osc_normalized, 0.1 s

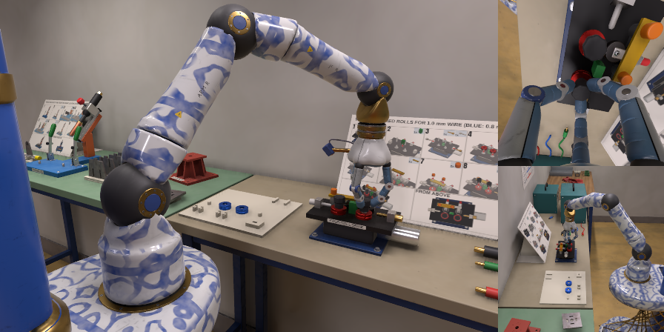R 480 -274 99, 0 1 -100, 96 -26 0, 20, tips 0 -18 147, 17 8 146, -15 9 146. Base. Camera -300 -451 389, 82 52 -26, 53 -85 -2

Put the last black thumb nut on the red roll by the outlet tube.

[0.000, 0.000, 0.000, 0.002, 0.001, -0.314, 0.93, 0.000, 0.000, 0.000, 0.000, 0.000, 0.000, 0.000, 0.000, 0.000, 0.000, 0.000, 0.000]
